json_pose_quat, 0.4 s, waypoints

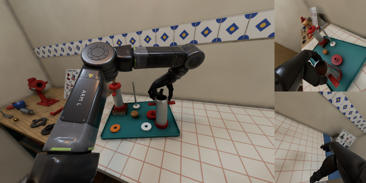R 528 -220 1140, -1 0 -100, 100 0 -1, 96, tips 15 -12 123, 21 106 124, 4 106 125, -13 107 122, -28 104 102. L 502 316 1032, 0 0 -100, 38 -92 0, 56, tips 15 -11 124, 24 -81 125, 6 -83 125, -10 -40 63, -21 -39 57. Head 47 21. Camera 139 67 1301, 58 68 -46, 72 -69 -11
{"right": {"position": [0.528, -0.220, 1.140], "rotation": [0.002, -0.707, -0.708, 0.002], "gripper": 0.096, "thumb": [0.015, -0.012, 0.123], "index": [0.021, 0.106, 0.124], "middle": [0.004, 0.106, 0.125], "ring": [-0.013, 0.107, 0.122], "little": [-0.028, 0.104, 0.102]}, "left": {"position": [0.502, 0.316, 1.032], "rotation": [0.001, 0.981, 0.194, 0.000], "gripper": 0.056, "thumb": [0.015, -0.011, 0.124], "index": [0.024, -0.081, 0.125], "middle": [0.006, -0.083, 0.125], "ring": [-0.010, -0.040, 0.063], "little": [-0.021, -0.039, 0.057]}, "head": [0.813, 0.369]}

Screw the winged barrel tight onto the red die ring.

{"right": {"position": [0.527, -0.220, 1.140]}, "left": {"position": [0.501, 0.314, 1.024], "rotation": [0.000, 0.999, 0.037, 0.001], "gripper": 0.041, "thumb": [0.018, -0.052, 0.113], "index": [0.022, -0.059, 0.121], "middle": [0.006, -0.060, 0.119], "ring": [-0.010, -0.040, 0.058], "little": [-0.021, -0.040, 0.054]}}
